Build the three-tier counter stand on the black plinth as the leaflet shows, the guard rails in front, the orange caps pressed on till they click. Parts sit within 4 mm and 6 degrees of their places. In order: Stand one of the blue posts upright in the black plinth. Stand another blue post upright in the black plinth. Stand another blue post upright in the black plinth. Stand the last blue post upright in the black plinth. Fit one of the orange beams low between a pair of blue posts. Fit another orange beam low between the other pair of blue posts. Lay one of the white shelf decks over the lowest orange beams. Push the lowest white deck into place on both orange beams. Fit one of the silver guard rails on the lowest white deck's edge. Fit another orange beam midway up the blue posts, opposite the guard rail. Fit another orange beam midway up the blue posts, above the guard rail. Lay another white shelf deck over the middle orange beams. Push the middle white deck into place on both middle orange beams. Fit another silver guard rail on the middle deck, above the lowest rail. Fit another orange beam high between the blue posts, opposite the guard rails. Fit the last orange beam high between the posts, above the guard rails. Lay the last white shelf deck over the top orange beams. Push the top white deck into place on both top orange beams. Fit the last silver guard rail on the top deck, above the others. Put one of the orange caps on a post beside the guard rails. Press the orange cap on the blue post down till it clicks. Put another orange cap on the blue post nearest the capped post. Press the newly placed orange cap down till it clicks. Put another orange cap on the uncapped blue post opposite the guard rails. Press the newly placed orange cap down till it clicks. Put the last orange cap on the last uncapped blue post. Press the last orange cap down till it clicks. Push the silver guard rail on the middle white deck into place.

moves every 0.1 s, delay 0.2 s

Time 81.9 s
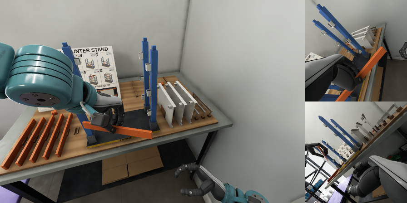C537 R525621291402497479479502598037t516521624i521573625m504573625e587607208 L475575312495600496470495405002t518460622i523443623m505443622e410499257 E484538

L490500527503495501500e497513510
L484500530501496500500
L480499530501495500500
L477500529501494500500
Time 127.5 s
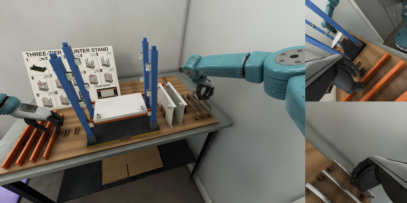C537 R565599382500600500596500528001t518541622i524557624m506557623e578533314 L397603333496599514404500472026t515474625i521433626m504433625e385554254 E484538

R485460469505488493500e518468484
R480461461505485492500
R477465457504482492500
R475468456503479491500
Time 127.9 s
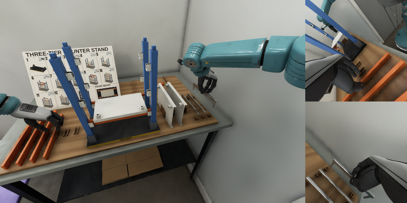C537 R562584374506600506592493539001t518541622i524557624m506557623e584522309 L397603333496599514404500472026t515474625i521433626m504433625e385554254 E484538

R472470455502477492500
R469472455501475493500
R467474456499473494500
R465476458498472494500
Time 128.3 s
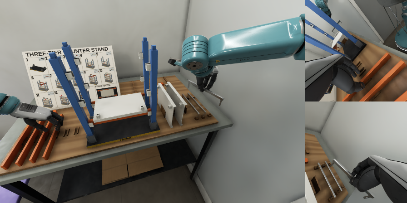C537 R552570356515598515575479563001t518541622i524557624m506557623e590511302 L397603333496599514404500472026t515474625i521433626m504433625e385554254 E484538

R463479460496472496500e496480488
R460481462494472497500
R456482464494472499500
R453485466493472501500
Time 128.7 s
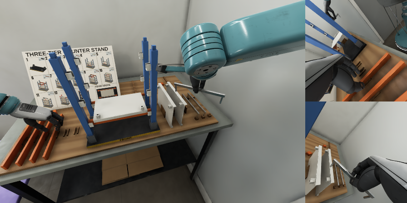C537 R537559338515597520543475587001t518541622i524557624m506557623e590503297 L397603333496599514404500472026t515474625i521433626m504433625e385554254 E484538

R450488470493474502500
R447490474493476503500e480491502
R444495480493478504500e474494506
R442499486494480504500e469499510
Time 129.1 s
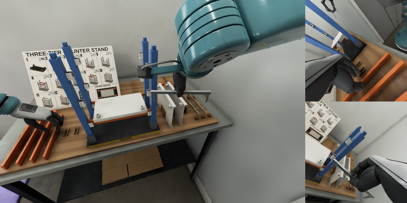C537 R518553324509598517505483598001t518541622i524557624m506557623e585498296 L397603333496599514404500472026t515474625i521433626m504433625e385554254 E484538

R441506496495483504500e464504513
R442512506495487504500
R447519518496490504500
R454524527497492503500
